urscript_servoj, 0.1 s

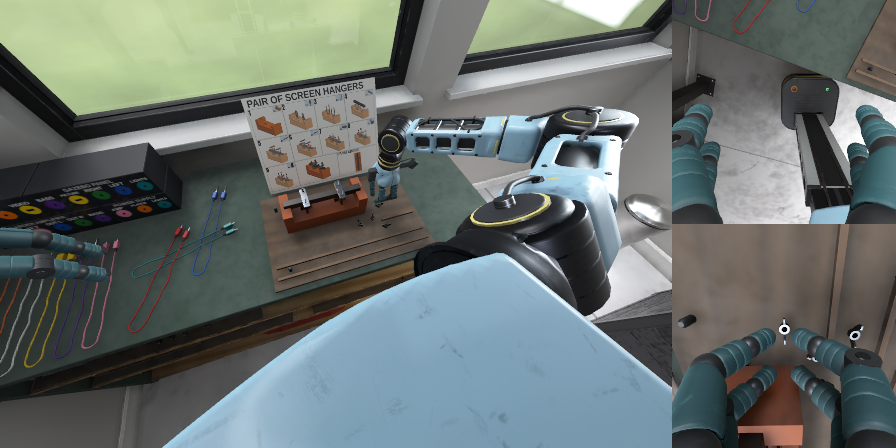R joints 38 84 -60 107 78 -70 -137, 389 -421 72, 0 0 -100, -94 34 0, 12, tips 19 -14 131, 19 14 131, -19 14 131, -19 -14 131. L joints 134 58 -105 121 -59 98 -28, 360 198 379, 0 0 -100, 0 -100 0, 112, tips 19 66 131, 19 -66 131, -19 -66 131, -19 66 131. Torso joints 746. Base. Head -36 58. Camera 108 -41 631, 42 -31 -85, -59 -81 0
servoj([0.6599, 1.4665, -1.0484, 1.8590, 1.3682, -1.2257, -2.3932]) # right
rq_move(228) # right
set_thumb([0.019, -0.014, 0.131]) # right
set_index([0.019, 0.014, 0.131]) # right
set_middle([-0.019, 0.014, 0.131]) # right
set_ring([-0.019, -0.014, 0.131]) # right
servoj([2.3352, 1.0069, -1.8352, 2.1120, -1.0289, 1.7022, -0.4828]) # left
rq_move(0) # left
set_thumb([0.019, 0.066, 0.131]) # left
set_index([0.019, -0.066, 0.131]) # left
set_middle([-0.019, -0.066, 0.131]) # left
set_ring([-0.019, 0.066, 0.131]) # left
set_torso([0.746])
set_base([0.000, 0.000, 0.0000])
set_head([-0.6324, 1.0194])

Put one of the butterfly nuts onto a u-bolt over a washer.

servoj([0.6296, 1.4219, -1.0727, 1.8139, 1.3298, -1.1798, -2.4085]) # right
set_thumb([0.019, -0.013, 0.131]) # right
set_index([0.019, 0.015, 0.130]) # right
set_middle([-0.019, 0.015, 0.130]) # right
set_base([0.000, 0.000, 0.0001])
